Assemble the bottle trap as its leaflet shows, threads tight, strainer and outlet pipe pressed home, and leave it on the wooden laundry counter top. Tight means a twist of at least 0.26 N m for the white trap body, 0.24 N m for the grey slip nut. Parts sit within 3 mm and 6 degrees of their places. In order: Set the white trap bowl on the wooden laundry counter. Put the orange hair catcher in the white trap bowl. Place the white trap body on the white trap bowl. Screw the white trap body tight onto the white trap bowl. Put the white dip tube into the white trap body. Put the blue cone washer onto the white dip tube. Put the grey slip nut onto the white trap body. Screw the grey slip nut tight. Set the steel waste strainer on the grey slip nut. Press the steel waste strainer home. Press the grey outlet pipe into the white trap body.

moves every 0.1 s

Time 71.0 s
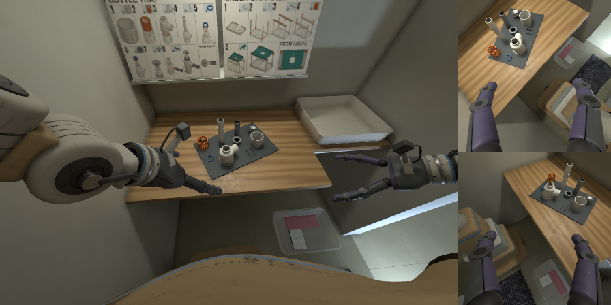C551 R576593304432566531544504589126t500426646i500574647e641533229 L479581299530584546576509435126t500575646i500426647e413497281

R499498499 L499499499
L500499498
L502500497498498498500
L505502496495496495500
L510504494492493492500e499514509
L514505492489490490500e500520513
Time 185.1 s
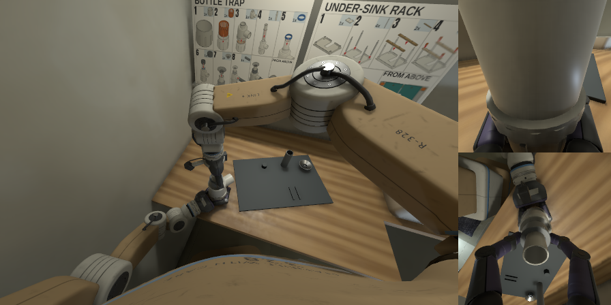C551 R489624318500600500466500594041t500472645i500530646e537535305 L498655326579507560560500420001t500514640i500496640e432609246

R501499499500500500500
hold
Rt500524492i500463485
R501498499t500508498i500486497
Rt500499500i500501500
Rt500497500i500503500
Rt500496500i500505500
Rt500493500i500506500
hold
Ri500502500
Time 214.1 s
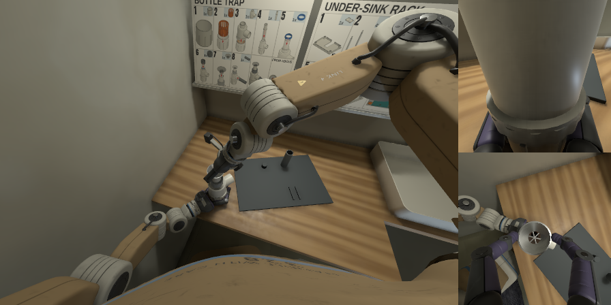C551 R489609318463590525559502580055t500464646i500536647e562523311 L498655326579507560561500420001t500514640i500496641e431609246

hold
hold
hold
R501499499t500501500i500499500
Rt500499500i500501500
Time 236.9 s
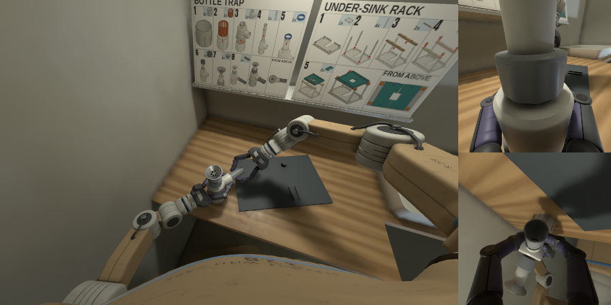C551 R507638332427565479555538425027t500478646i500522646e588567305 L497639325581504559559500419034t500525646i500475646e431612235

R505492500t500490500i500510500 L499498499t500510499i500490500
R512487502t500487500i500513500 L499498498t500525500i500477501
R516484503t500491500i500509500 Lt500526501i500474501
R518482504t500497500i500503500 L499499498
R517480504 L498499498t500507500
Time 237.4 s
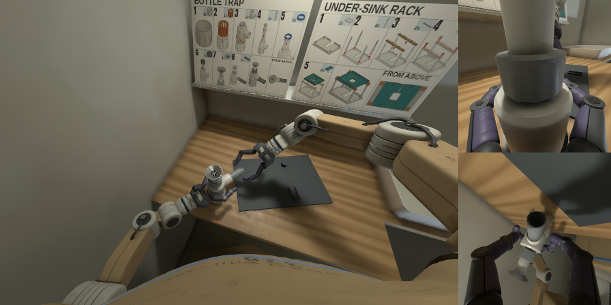C551 R513632334427565480555538425052t500465646i500534647e593563305 L497639325581504559559500419089t500554646i500448647e431612235

R516477503
R514474502 L498498498
R513473502 L498498497
R510475502 L495498495
R508478501 L492499493
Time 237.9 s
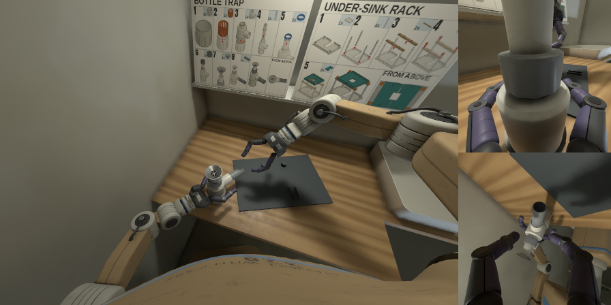C551 R520620336427565480555538425051t500466646i500534647e600556304 L495639324581504559559500419094t500555646i500445647e430612234

R504487500 L489498492
L488498491
L485498489
L481498486
R499499498 L476497482
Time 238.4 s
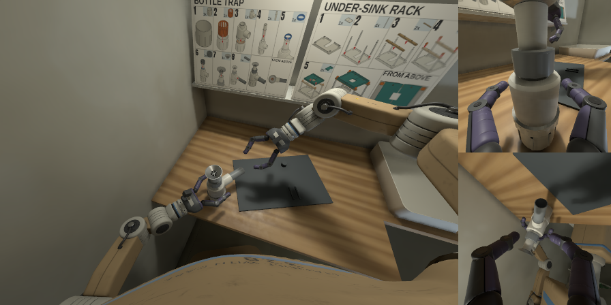C551 R521617336427565479555538425051t500466646i500534647e600555304 L489638319581504559559500419094t500555646i500445647e427612228

L472497479
L469497477
L470498477
L476498481
L481498486
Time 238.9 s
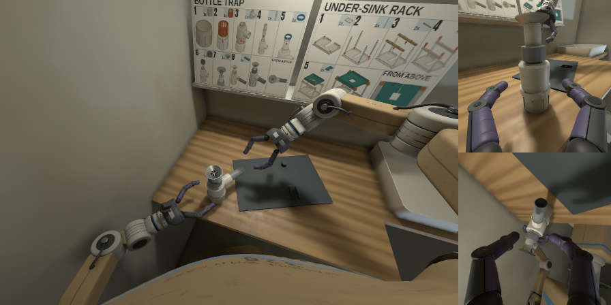C551 R521617337427565479555538425051t500466646i500534647e601555305 L475638309581504559559500419094t500555646i500445647e419612218

L489498492
hold
hold
hold
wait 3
L501499499
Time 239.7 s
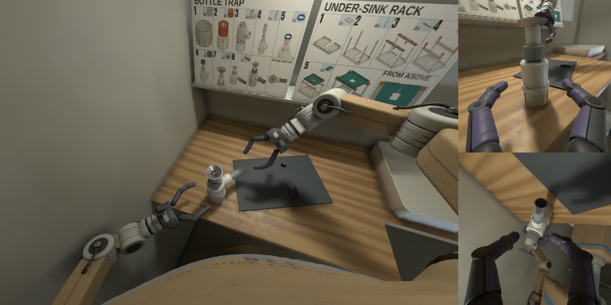C551 R521617337427565479555538425051t500466646i500534647e600555305 L472638307581504559559500419094t500555646i500445647e417611217

hold
hold
hold
hold
hold
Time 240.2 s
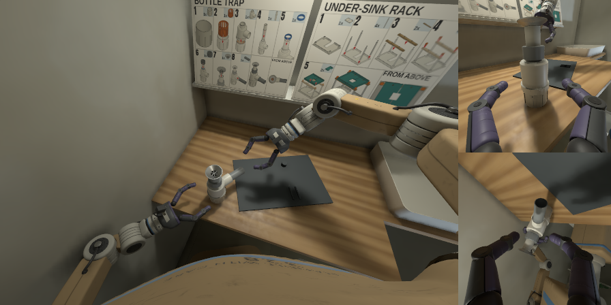C551 R521617337427565479555538425051t500466646i500534647e601555305 L472638307581504559559500419094t500555646i500445647e417611217

hold
hold
hold
hold
hold
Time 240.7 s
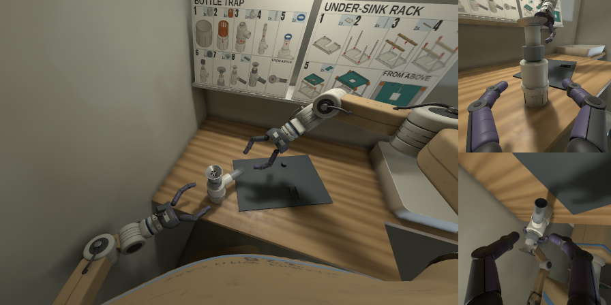C551 R521617337427565479555538425051t500466646i500534647e601555305 L472638307581504559559500419094t500555646i500445647e417611217

done
